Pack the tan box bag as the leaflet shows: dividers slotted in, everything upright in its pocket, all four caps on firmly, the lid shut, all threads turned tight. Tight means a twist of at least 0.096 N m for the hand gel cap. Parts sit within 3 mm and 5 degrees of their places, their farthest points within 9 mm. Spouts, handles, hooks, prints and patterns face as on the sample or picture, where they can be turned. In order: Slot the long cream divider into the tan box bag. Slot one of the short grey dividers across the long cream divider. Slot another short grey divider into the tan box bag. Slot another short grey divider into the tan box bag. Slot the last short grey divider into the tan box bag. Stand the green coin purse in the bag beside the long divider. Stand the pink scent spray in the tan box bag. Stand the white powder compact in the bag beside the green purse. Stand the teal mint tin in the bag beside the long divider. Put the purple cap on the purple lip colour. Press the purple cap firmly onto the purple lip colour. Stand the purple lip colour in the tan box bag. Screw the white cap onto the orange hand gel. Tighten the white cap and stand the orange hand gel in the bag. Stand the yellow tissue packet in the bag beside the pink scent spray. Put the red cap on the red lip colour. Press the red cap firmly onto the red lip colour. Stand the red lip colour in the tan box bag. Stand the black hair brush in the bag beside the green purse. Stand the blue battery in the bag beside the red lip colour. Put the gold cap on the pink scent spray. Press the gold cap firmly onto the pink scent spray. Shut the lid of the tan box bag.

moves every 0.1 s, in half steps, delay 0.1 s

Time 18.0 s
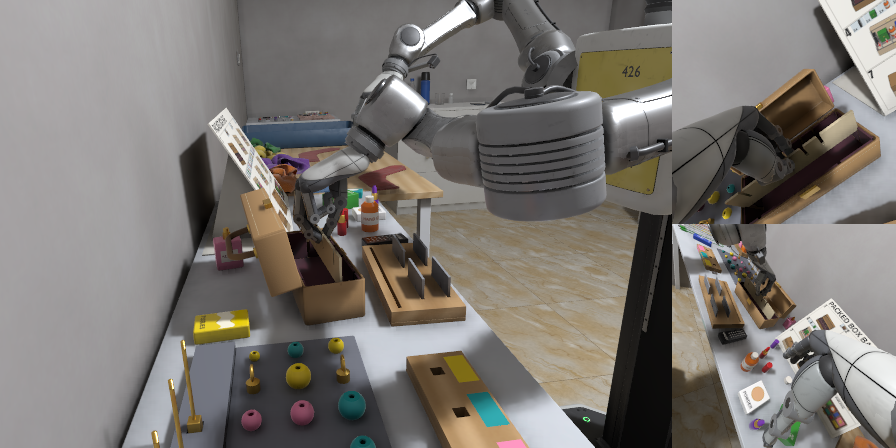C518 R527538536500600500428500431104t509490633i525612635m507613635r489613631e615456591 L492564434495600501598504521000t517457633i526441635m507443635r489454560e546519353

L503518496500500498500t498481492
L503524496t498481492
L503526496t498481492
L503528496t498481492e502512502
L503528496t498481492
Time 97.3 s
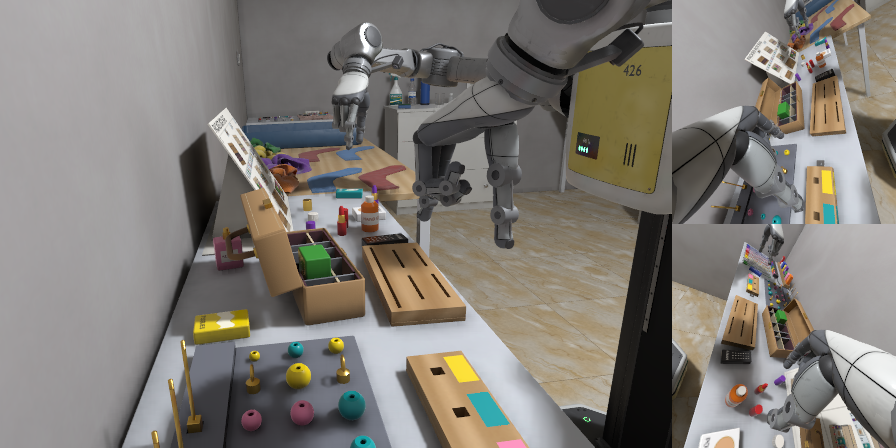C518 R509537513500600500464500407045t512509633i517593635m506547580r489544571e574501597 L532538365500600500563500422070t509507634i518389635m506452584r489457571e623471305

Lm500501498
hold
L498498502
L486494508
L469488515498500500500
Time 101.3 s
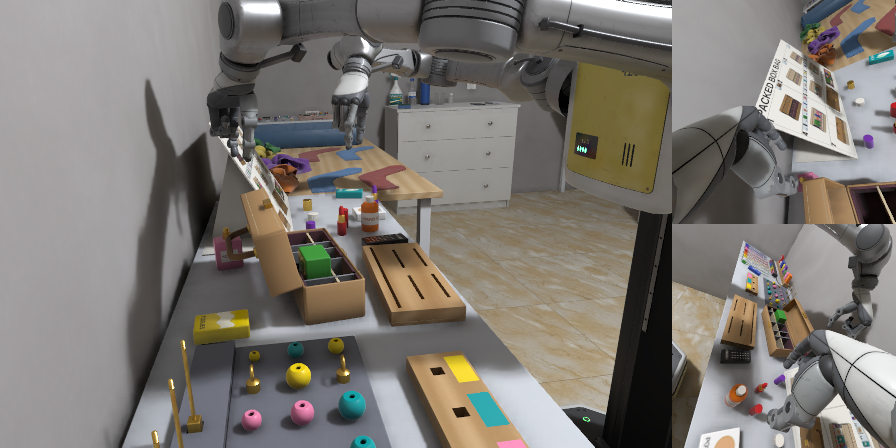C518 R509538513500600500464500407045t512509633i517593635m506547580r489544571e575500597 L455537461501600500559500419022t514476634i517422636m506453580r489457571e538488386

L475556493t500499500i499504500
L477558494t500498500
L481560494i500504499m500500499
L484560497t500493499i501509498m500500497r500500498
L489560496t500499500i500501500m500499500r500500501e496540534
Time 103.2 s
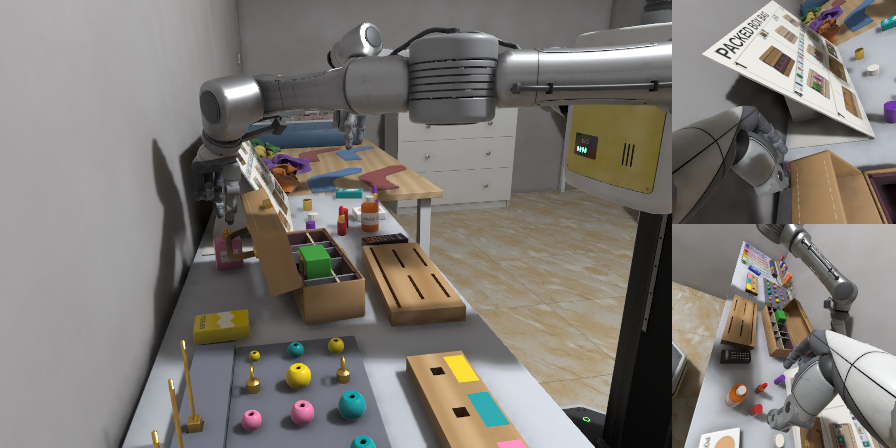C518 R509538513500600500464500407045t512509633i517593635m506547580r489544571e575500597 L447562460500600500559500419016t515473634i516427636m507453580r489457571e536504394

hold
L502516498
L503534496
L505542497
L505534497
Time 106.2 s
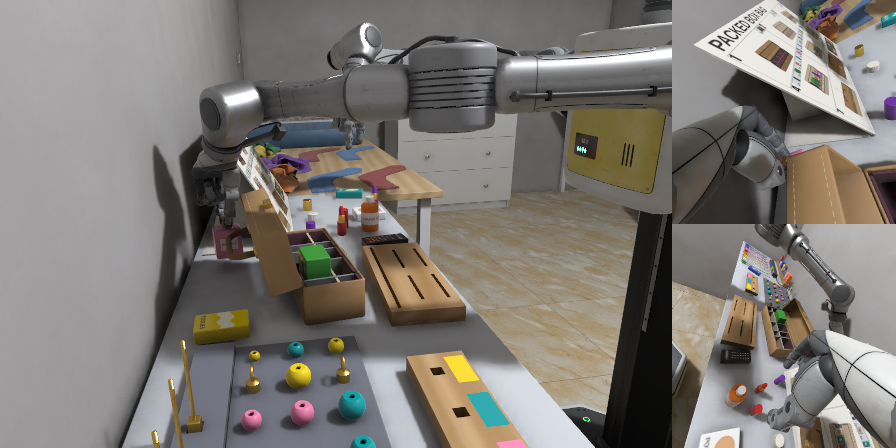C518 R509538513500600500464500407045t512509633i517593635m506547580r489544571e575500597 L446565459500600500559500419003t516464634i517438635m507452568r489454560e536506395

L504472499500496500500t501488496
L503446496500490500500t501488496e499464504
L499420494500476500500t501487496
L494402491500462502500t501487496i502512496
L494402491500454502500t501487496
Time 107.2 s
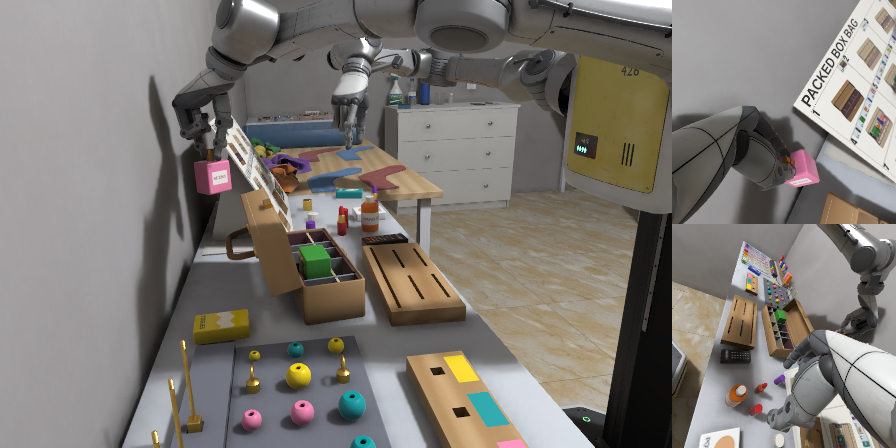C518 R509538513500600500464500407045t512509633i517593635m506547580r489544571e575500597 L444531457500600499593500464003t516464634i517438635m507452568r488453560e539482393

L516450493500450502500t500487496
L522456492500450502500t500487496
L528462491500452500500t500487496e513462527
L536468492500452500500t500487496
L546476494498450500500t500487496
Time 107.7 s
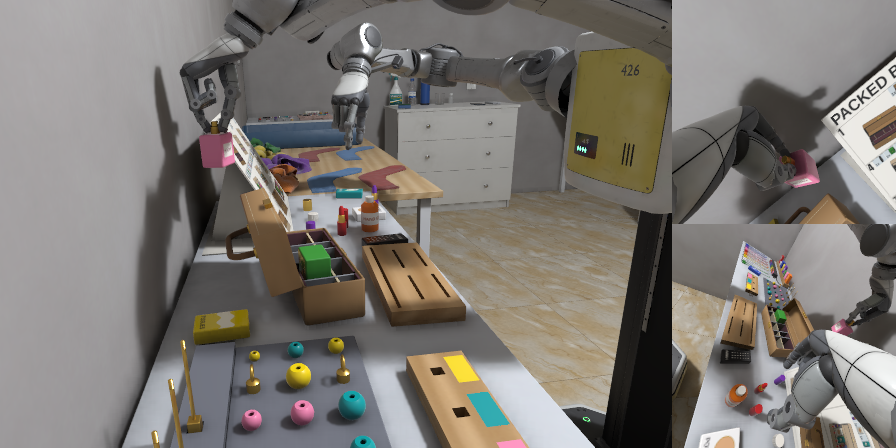C518 R509537513500600500464500407045t512509633i517593635m506547580r489544571e574500597 L449520455499600499599501513003t516464634i517438635m507452568r488453560e543468398

L552488493498450500500t500487496
L562502495498450502500t500487496
L572518497498454500500t500487496e512480514
L584542499500468500500t500487496e508482499
L587566500500484498500t500487496e503494482
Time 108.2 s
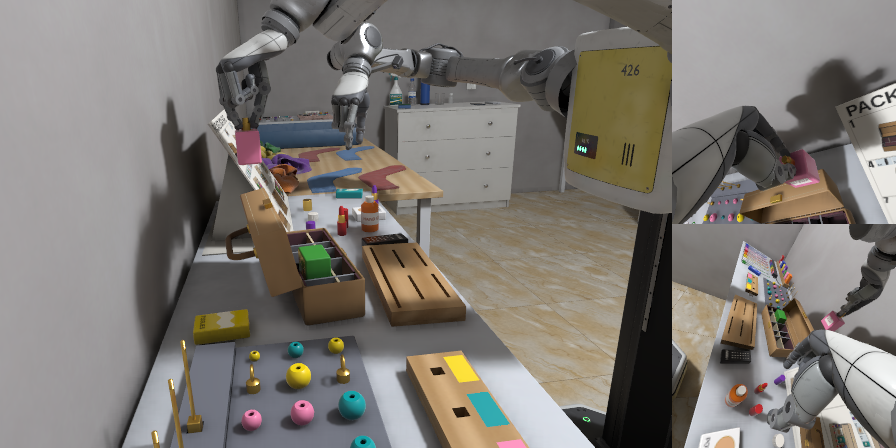C518 R509538513500600500464500407045t512509633i517593635m506547580r489544571e574501597 L465522454498600498586503551003t516464634i517438635m507452568r488453560e547460398

L579586500t500487496e493512481
L563598499t500487496e486528489
L542598502t500487496e482538499
L526588501500500498500t500487496e481542505
L516566501t500487496
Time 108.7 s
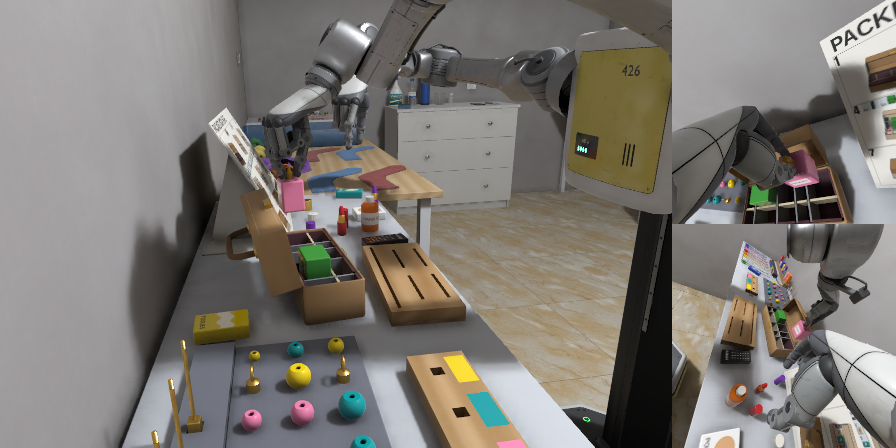C518 R509538513500600500464500407045t512509633i517593635m506547580r489544571e574500597 L479546454499600497585502553003t516464634i517438635m507452568r488453560e544465395

L511548498t500487496
L506524499t500487496
L504508499t500487496
Lt500487496
Lt500487496
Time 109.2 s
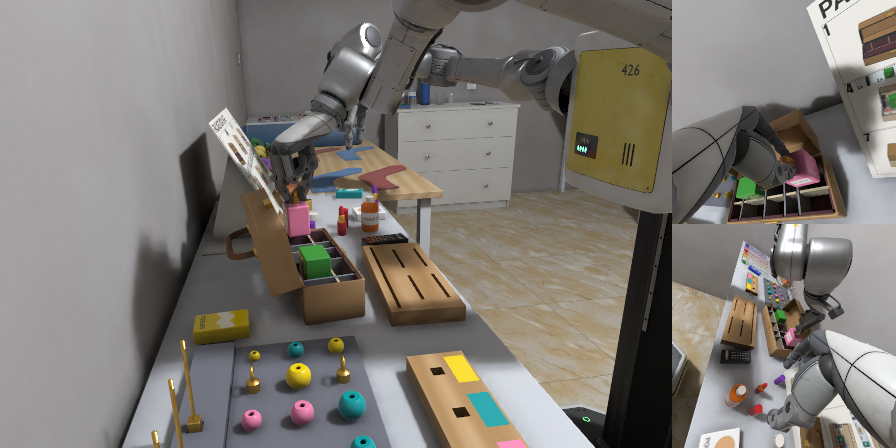C518 R509538513500600500464500407045t512509633i517593635m506547580r489544571e574500597 L480553455499600498585502553003t516464634i517438635m507452568r488453560e542469395

Lt500487496
Lt500487496
Lt500487496
Lt500487496
Lt500487496
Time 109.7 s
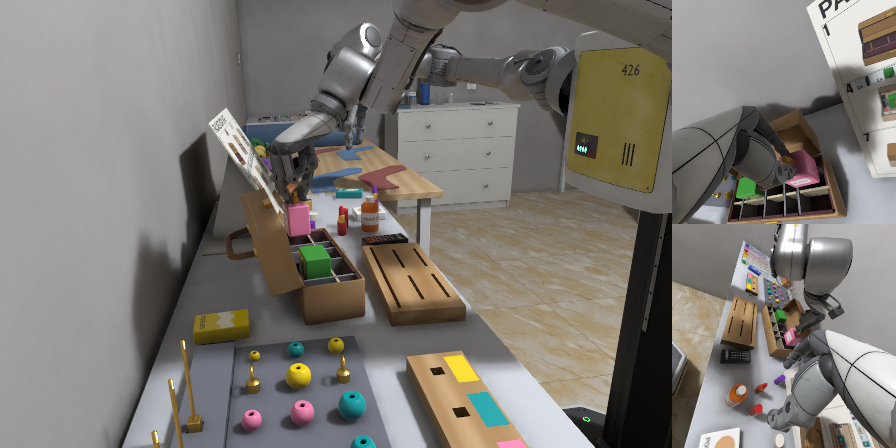C518 R509538513500600500464500407045t512509633i517593635m506547580r489544571e574500597 L480553455499600498585502553003t516464634i517438635m507452568r488453560e542469395

L501498496t500487496
Lt500487496
Lt500487496
Lt500487496
Lt499487496
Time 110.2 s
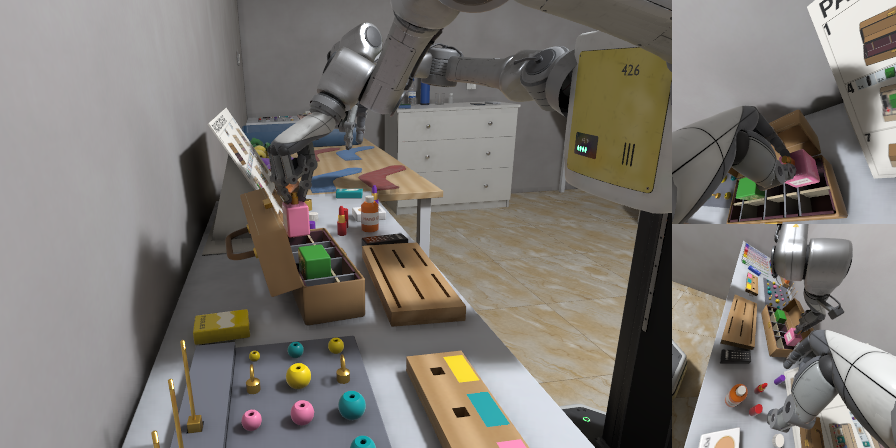C518 R509538513500600500464500407045t512509633i517593635m506547580r489544571e574500597 L480553454499600498585502553003t516464634i517438635m507452568r488453560e542469395

L504498501500502502500t499487496
L504502501504504503500t499487496
L504508501504506503500t499487496i502513495
L504516499t499487496
L502524498t499487496
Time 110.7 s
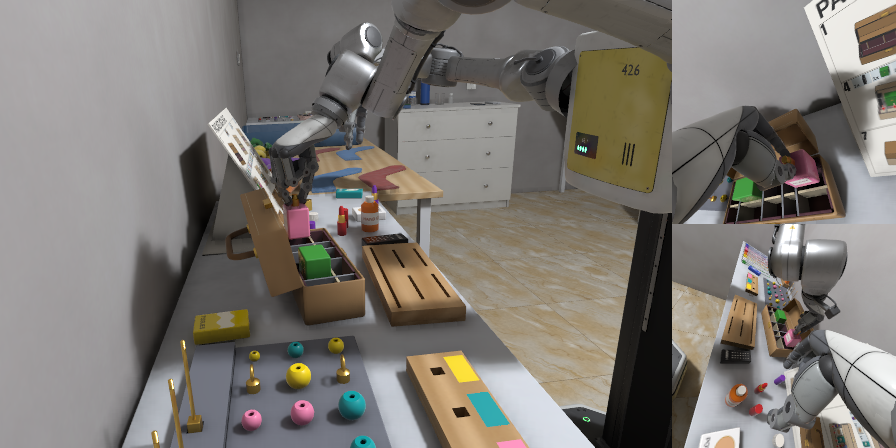C518 R509538513500600500464500407045t512509633i517593635m506547580r489544571e574500597 L480555455498600499586502550003t516464634i517438635m507452568r488453560e542470394

L502530498t499487496
L502534498t499487496
L502536498t499487496e492526509
L503536496t499487496e494522511
L502530498t499487496
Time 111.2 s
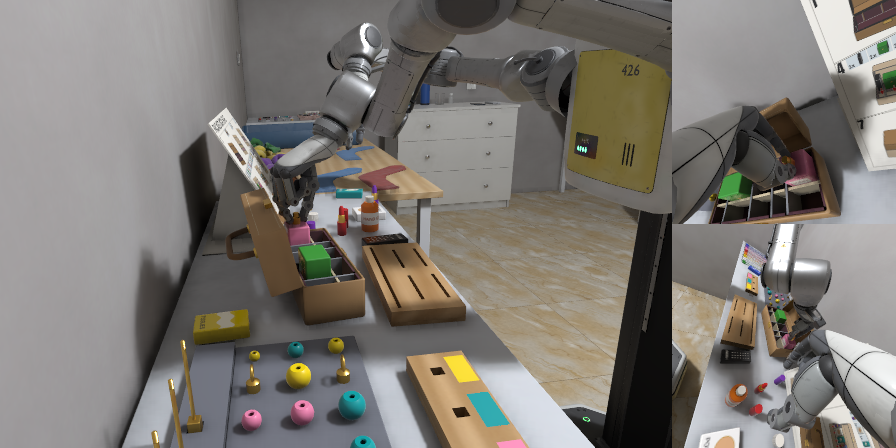C518 R509538513500600500464500407045t512509633i517593635m506547580r489544571e574501597 L480565455498600499586502550003t516464634i517438635m507452568r488453560e540476395

L504522499t499487496
L504516499t499487496
L502510498t499487496
Lt499487496
Lt499487496
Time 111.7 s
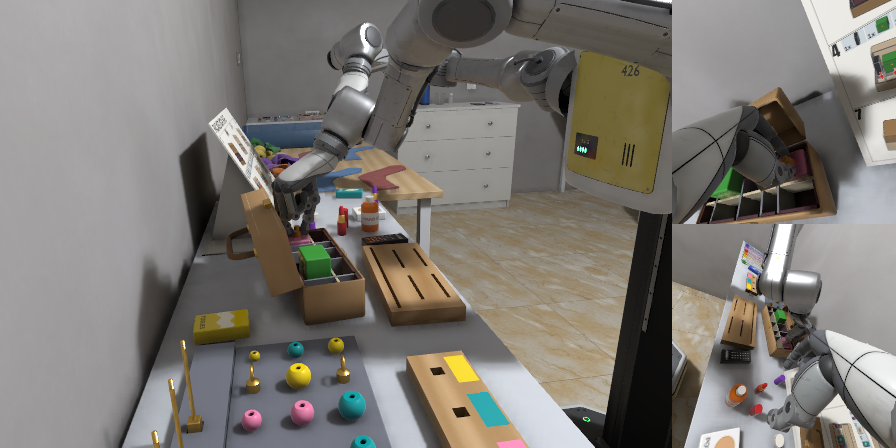C518 R509537513500600500464500407045t512509633i517593635m506547580r489544571e574501597 L480569455498600499586502550003t516464634i517438635m507452568r488453560e539479396

Lt499487496
Lt499487496
Lt499487496
Lt499487496
Lt499493498i501506498
Lt500499500i500501500
Lt500501500i500499500
Lt500501500
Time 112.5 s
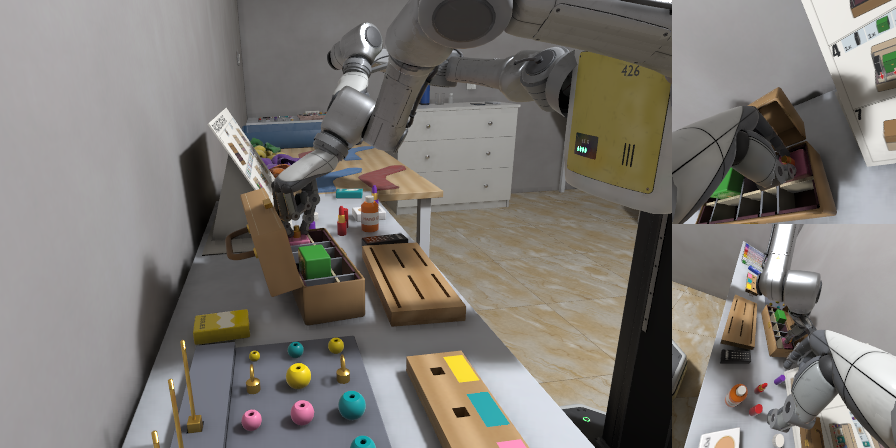C518 R509538513500600500464500407045t512509633i517593635m506547580r489544571e574501597 L480569455498600499586502550005t516465634i517436635m507452568r488453560e539479396

Lt500501500
Lt500501500i500499500
Lt499505500i499495500m500500501
Lt499507500i499493500m500500502r500502505
Lm500501508r500501505
Lt500502500m500501505r500501506
Lt500499500m500501507r501501505
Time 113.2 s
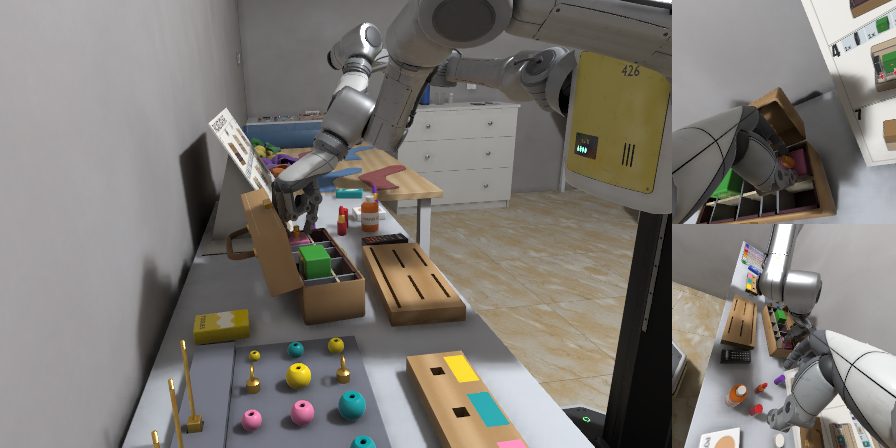C518 R509538513500600500464500407045t512509633i517593635m506547580r489544571e574501597 L480569455498600499586502550015t515472634i516428636m507453574r488454565e539479396

Lt500498500i500501500m500500506r501501505
Lr500502504
hold
Lr500501501
R502492500501496496500t500498500i500502500 L502488498
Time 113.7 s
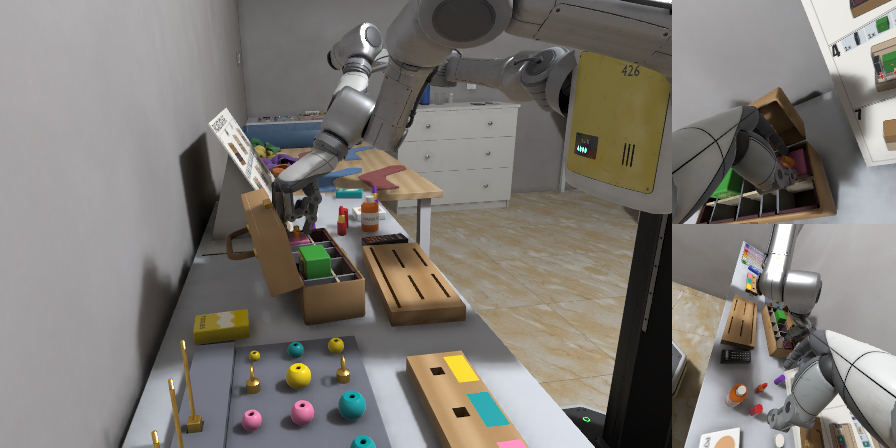C518 R509538513500600500464500407045t512509633i517593635m506547580r489544571e574501597 L480569455498600499586502550013t515470634i516429636m507453579r489457571e539479396

R501478504502490490500 L502468498
R500484512504484480500 L503446496
R500510524503478470500 L505430493500504500500
R500546535503472462500 L511416482500514500500e520444467
R499576540501468460500 L523406462500526500500e530430436
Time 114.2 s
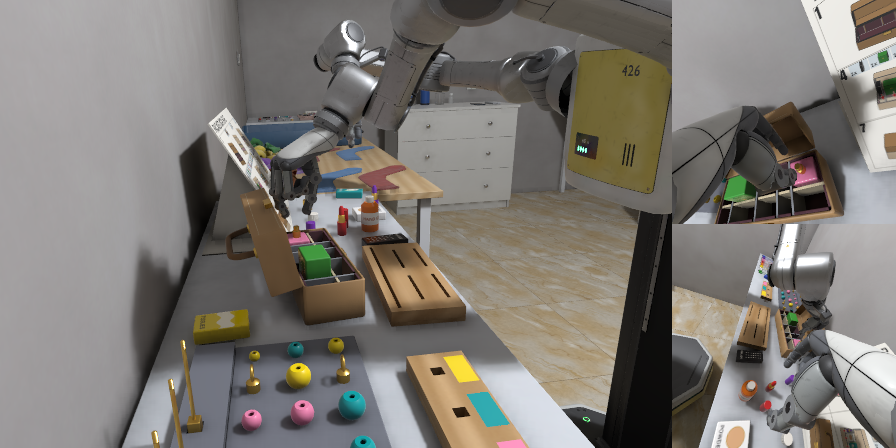C518 R510539518520598503480507402047t512507633i517595635m506547580r489544571e566506593 L481555453497600499588503547013t515470634i516429636m507453579r489457571e542470391

R498598542500470457500 L537404442500536498500
R501610541497472459500 L546414423500540498500
R502612535497474463500 L553428410498540498500
R501606529496478467500 L559444401498540498500e568466370
R501588518496482475500 L561454397498542498500e577478368
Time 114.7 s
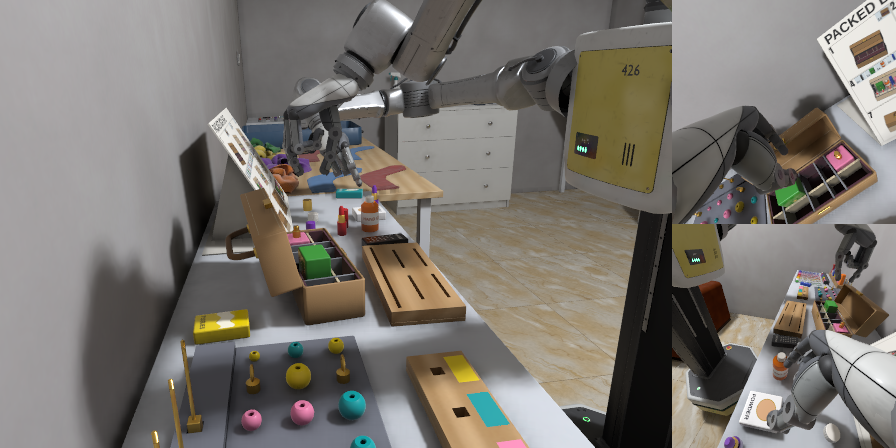C518 R510566528551585508507505400048t512507633i517595635m506547580r489544571e556524584 L492535434497600499599503514013t515470634i516429636m507453579r489457571e557455360

R503566509499488484500 L562464395500542498500e585492369
R502540502501494492500 L564472392501540496500e594502375
R502518500 L565480390499540496500e603510382
R502504500500498500500 L567486390498540498500e609516392
L565492390500540498500e615520403
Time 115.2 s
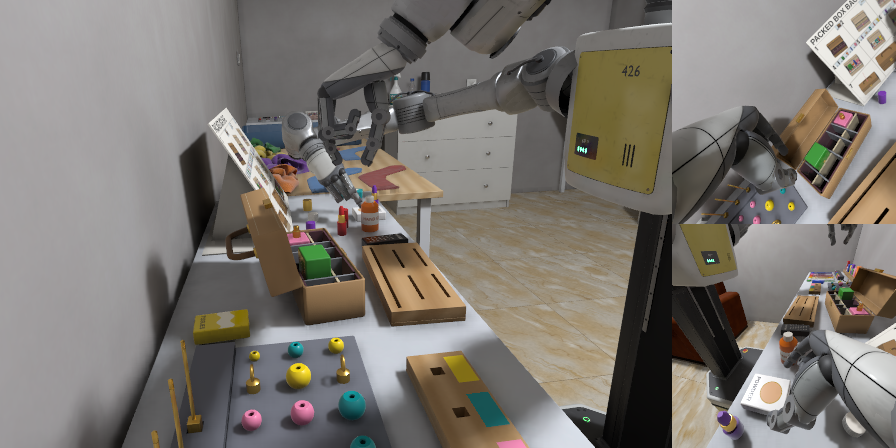C518 R510576530558581510513503401048t512507633i517595635m506547580r489544571e553530580 L508528406498600499597502477013t515470634i516429636m507453579r489457571e583455328

L565498390501540496500e619522416
R502498498502500500500 L565504390501542496500e619526428
L565510390498544498500e614530441
L562518391498546498500
L556524402500544498500
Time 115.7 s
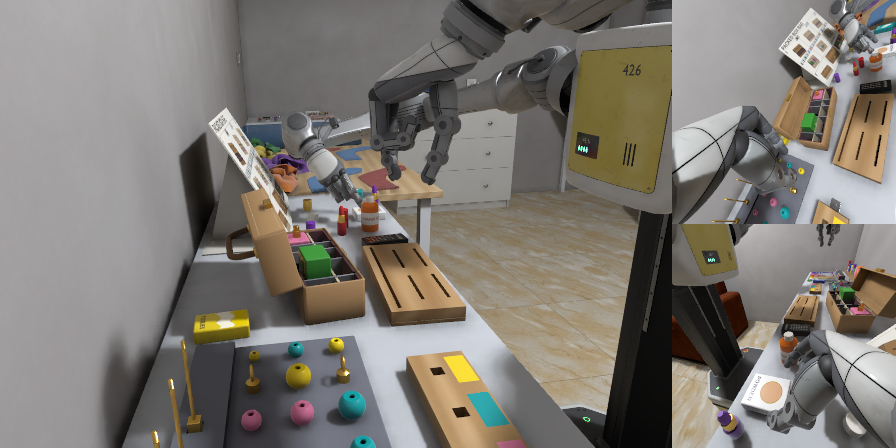C518 R510576530558581511513504401048t512507633i517595635m506547580r489544571e553530580 L525530378499600500581501442013t515470634i516429636m507453579r489457571e614463309

L547530421500540498500
L533532443498534498500
L520532467498526498500
L511524484498514498500
L505512493498506498500
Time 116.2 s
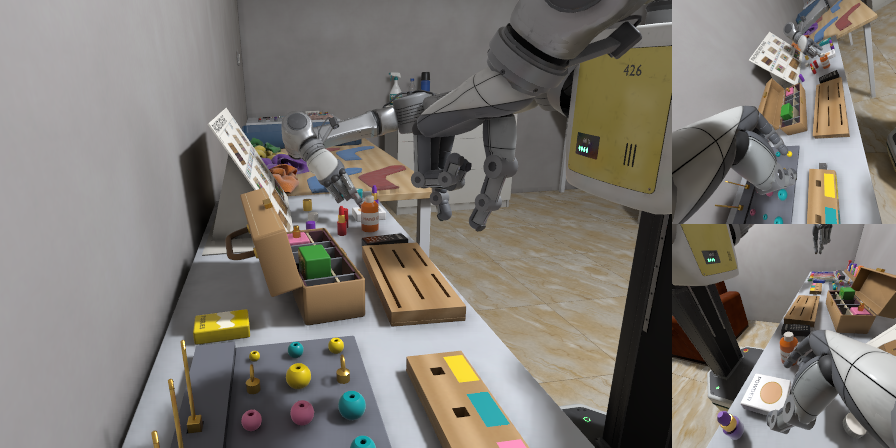C518 R510576530558581511513504401048t512507633i517595635m506547580r489544571e553530580 L532537365499600500564501423013t515470634i516429636m507453579r489457571e624468306

hold
hold
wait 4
L502500502
hold
hold
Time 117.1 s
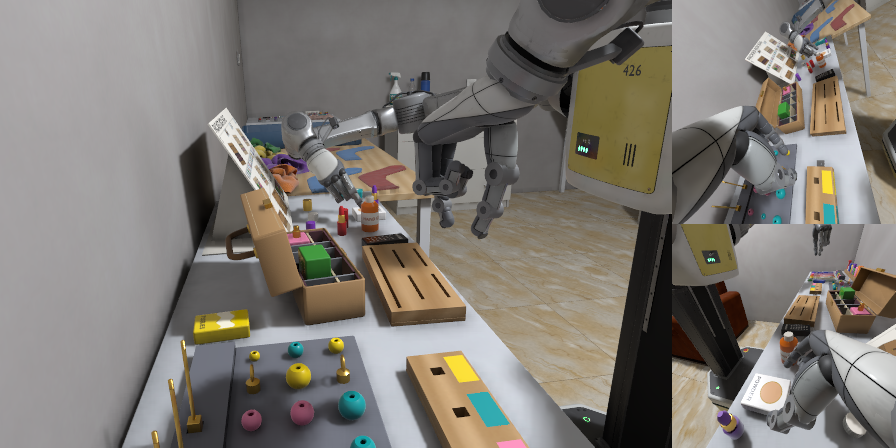C518 R510576530558581511513504401048t512507633i517595635m506547580r489544571e553530580 L532538365500600500563500422013t515470634i516429636m507453579r489457571e623468306

hold
R502518500
R502536500498502500500
R502542500
R502534500
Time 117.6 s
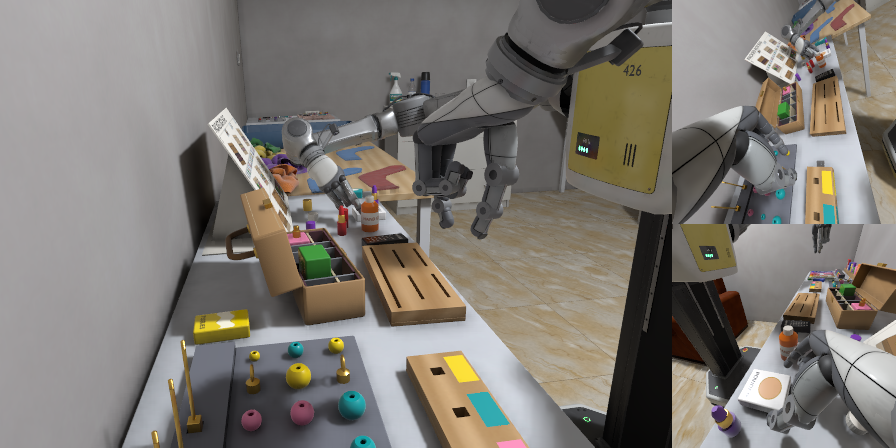C518 R510582530558581509512503401048t512507633i517595635m506547580r489544571e553533579 L532538365500600500563500422013t515470634i516429636m507453579r489457571e623468306

R502520498
hold
hold
Rt500502500i499497500
Rt501505500i500494500
Rt501508500i500491500
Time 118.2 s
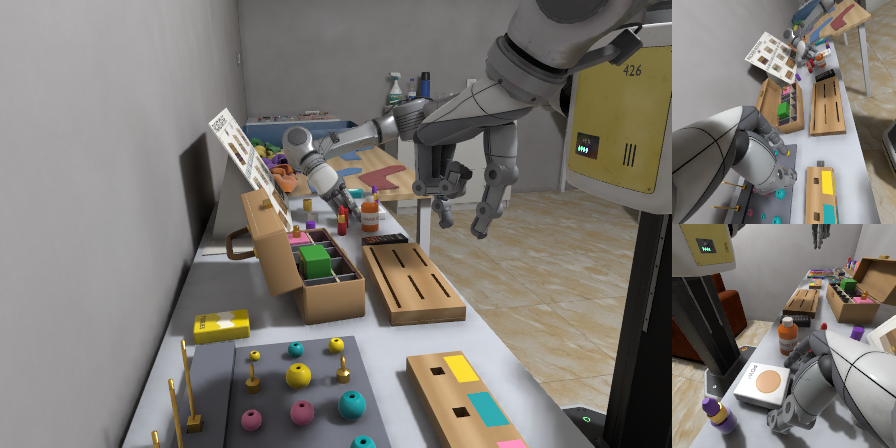C518 R510584530558581509512503401046t512508633i516593635m506547580r489544571e553534579 L532538365500600500563500422013t515470634i516429636m507453579r489457571e623468306

Rt501510500i500494500
Rt501504500i500495500
Rt499501500
Rt500505500i501491500m500500498r500500498
Rt500512499i501486498m500500496r500500497
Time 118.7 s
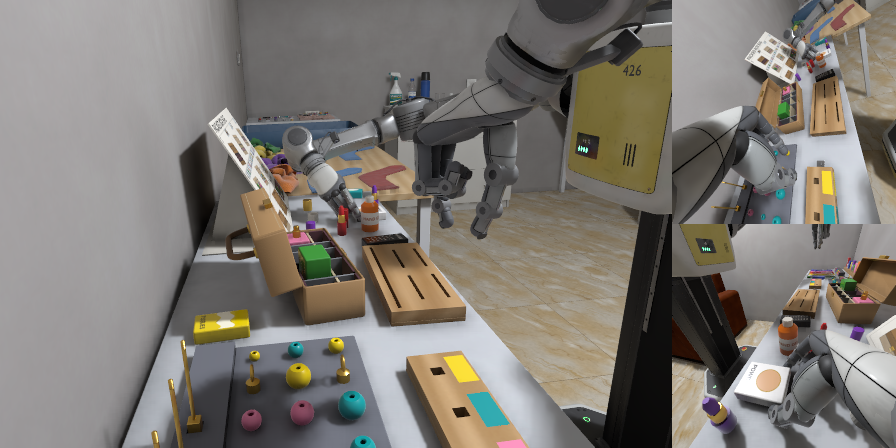C518 R510584530558581509512503401037t512513634i516587635m506547580r489544571e553534579 L532538365500600500563500422013t515470634i516429636m507453579r489457571e623468306

Rt500514499r500500497
Rt501516498i501486498m500500497r500500497
R502496500t501516499m500500497r500500497
R502486500t500516499m500500497r500500497
R502474500t500515498m500500497r500500497
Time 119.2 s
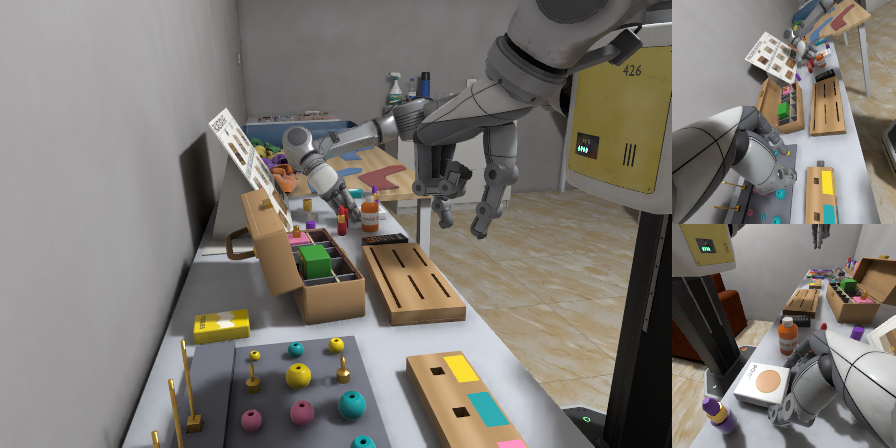C518 R510584530558581509512503401036t513514634i516585635m507547574r489544566e553533579 L532538365500600500563500422013t515470634i516429636m507453579r489457571e623468306

R502468500t500515498m500500497r500501497
R502470498t500515498m500500497r500501497
R502480498t500515498m500500497
Rt500515498m500501497r500501498
Rt500515498
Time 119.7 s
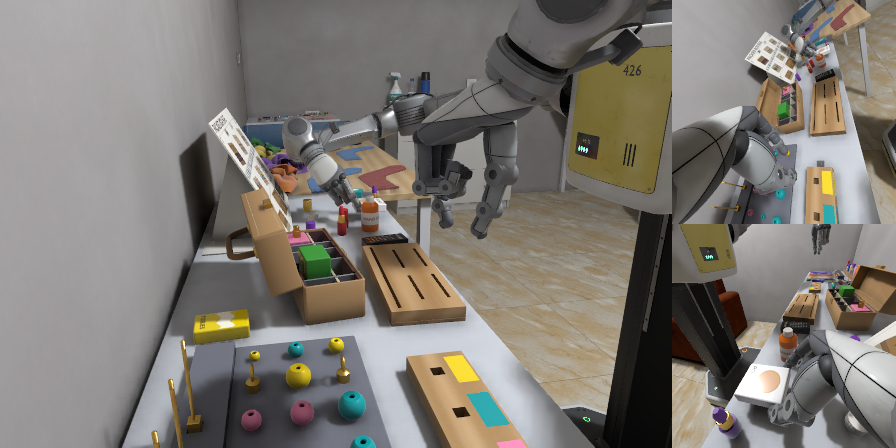C518 R510578530558581510512503401036t513514634i516585635m507547570r489545562e553531580 L532538365500600500563500422013t515470634i516429636m507453579r489457571e623468306

R502498500t500515498r500501499
Rt500515498r500501499
Rt500515498
R502494500t500515498
R503474496500500502500t500515498
R502448490499500508500t500515498
R503424474496498520500t500515498
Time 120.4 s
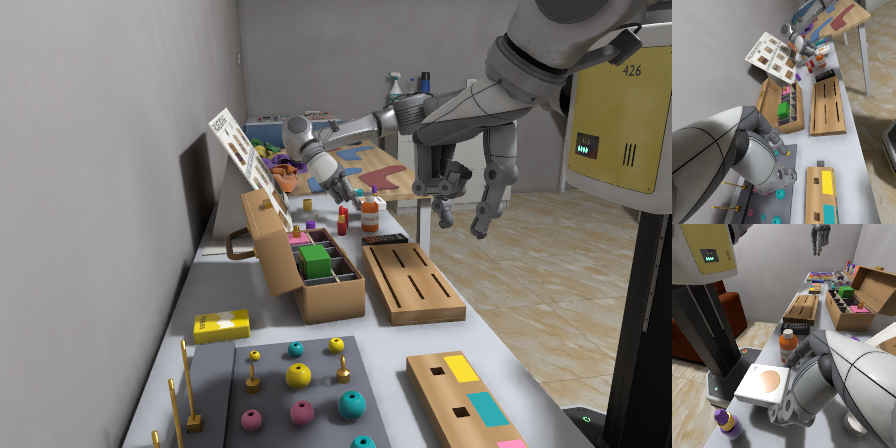C518 R510575529557582509512503401036t513514634i516585635m507548568r489546560e553528581 L532538365500600500563500422013t515470634i516429636m507453579r489457571e623468306

R502408456493498529500t500515498 L504498499
R502408433490498535500t500515498
R501418417489500537500t500515498
R499432404489500537500t500515498
R498442398489500537500t500515498
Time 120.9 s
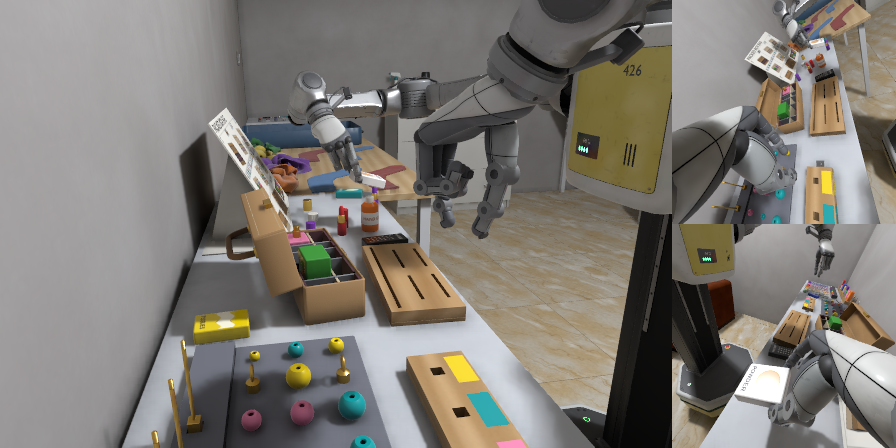C518 R509554513532595504513500401036t513514634i516585635m507548568r489546560e554519583 L533538365500600500563500422013t515470634i516429636m507453579r489457571e623468306

R499454392489498537500t500515498
R498460390489498539500t500515498e470506472
R498468388489498539500t500515498
R496474386489498539500t500515498
R497480384489498539500t500515498
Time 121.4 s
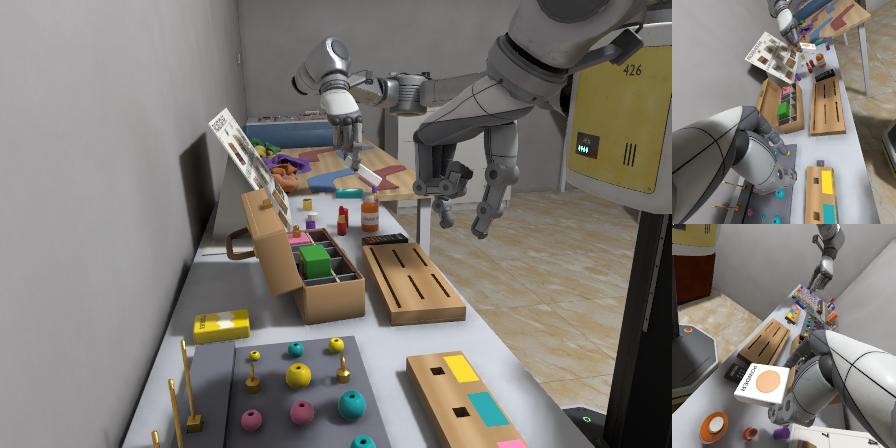C518 R507544485498600497516497401036t513514634i516585635m507548568r489546560e546518576 L532538365500600499563500422013t515470634i516429636m507453579r489457571e623468306

R497486384489498539500t500515498
R497490384489498539500t500515498
R499496382489498539500t500515498
R499502382489498541500t500515498
R499508384488498543500t500515498
